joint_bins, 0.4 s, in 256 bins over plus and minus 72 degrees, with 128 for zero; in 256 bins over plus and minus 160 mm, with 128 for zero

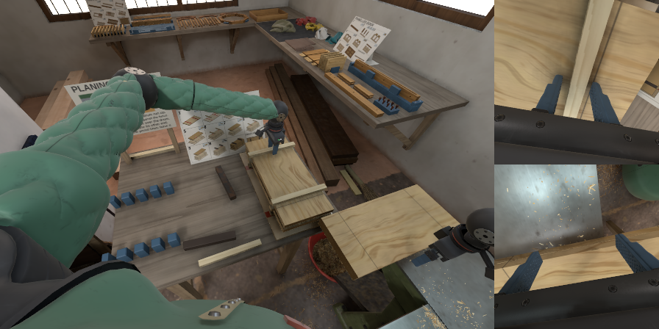R joints 70 86 -101 128 68 -66 12, 485 -475 919, 0 0 -100, -57 82 0, 110. L joints 81 29 -106 85 84 -69 3, 840 94 892, 0 0 -100, 82 57 0, 42. Torso joints 825. Base. Head 16 49. Camera 138 17 1581, 63 18 -76, 27 -96 0

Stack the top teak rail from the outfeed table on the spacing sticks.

128 128 128 128 128 128 128 255 133 127 127 133 130 125 125 190 127 128 128 128 128 128
